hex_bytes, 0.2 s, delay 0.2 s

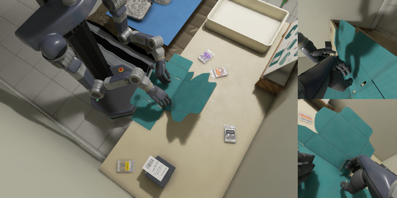R -2 1145 439, 13 99 -7, 83 -15 -53, 40, tips 15 20 124, 21 74 125, 4 75 126, -12 75 122, -27 77 109. L 35 1173 587, 62 74 -25, 47 -9 88, 14, tips 15 -32 124, 21 -61 125, 4 -61 125, -13 -62 122, -28 -64 110. Base. Camera 1194, -7 93 36, 100 7 0

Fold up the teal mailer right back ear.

7987D879E7FE7DD81695E800800800800800800800800800800800800800800800800800800800800800BBD800800800800800800800800800800800800800800800800800800
